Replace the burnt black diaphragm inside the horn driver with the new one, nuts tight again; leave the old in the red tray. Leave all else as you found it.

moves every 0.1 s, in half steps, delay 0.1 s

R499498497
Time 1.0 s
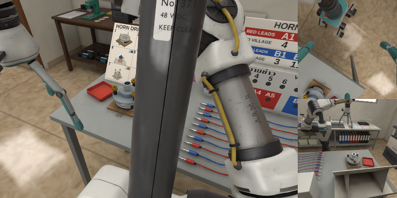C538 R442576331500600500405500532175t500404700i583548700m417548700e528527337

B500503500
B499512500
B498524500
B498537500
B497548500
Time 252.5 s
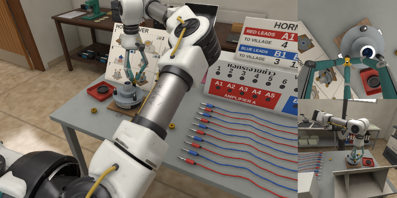C538 R485614435500600500403500476013t500487700i511506700m489506700e528545356

R497498498501360498500
R497498498501360498500
R498498499500360500500
R498498499500360500500e506524510
R498498499500360500500
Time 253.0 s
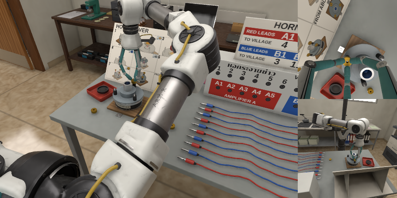C538 R485614435500600500472500404013t500487700i511506700m489506700e530549357

R497496498500358500500
R497498498500358500500e502518508
R498500499500360500500
R498498499501360498500
R497496498501360498500
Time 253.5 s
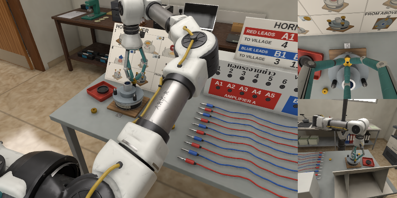C538 R485614435500600500569500428013t500487700i511506700m489506700e531552358

R497498498500360500500
R497500498500360500500
R498498499500360500500e501516505
R498498499500358500500
R497496498500358500500
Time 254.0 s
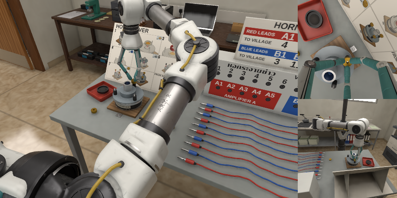C538 R485614435500600500597500523013t500487700i511506700m489506700e531555359

R497500498500360500500
R498500499501360498500
R498498499501360498500e498510508
R497496498501360498500
R497498498498368499500
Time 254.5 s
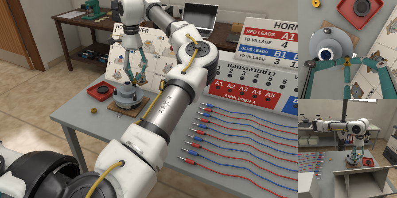C538 R485614435500600500529500596013t500487700i511506700m489506700e532558360

R497506498498406499500
R498510499500456500500
R497510498500526500500
R498508499500580500500m500501500
R498506499500614500500
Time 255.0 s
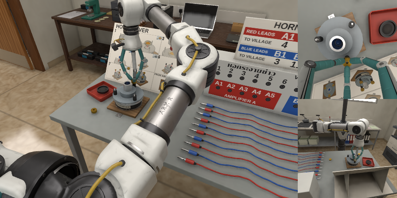C538 R485614435500600501489499599013t500487700i511506700m489507699e532559360

R498506499500626500500e498492499
R497506498500628500500
R497506498499628502500m498499501
R497506498499628502500i499500500m497498502
R497506498499630502500
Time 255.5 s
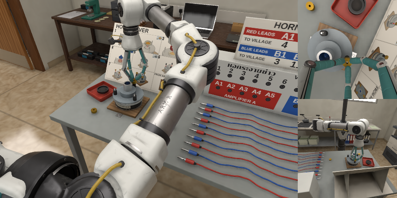C538 R485615435500600500571500570013t500487700i512506700m490508699e532557360

R497506498500630500500
R497506498500630500500m496497502e499492497
R497506498500630500500
R497506498500630500500
R496506500500630500500m495497502
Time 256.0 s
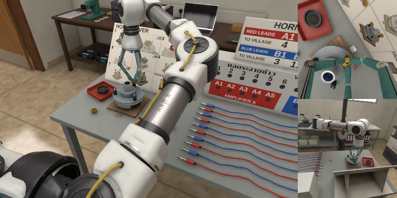C538 R486615435500600500599500483013t500487700i511506700m491507699e531554359

R494506499500628500500
R494506499500628500500m493496502
R494506499500628500500e497490498
R495506501502630501500m491496503
R495506501502624501500t500501500m490495503
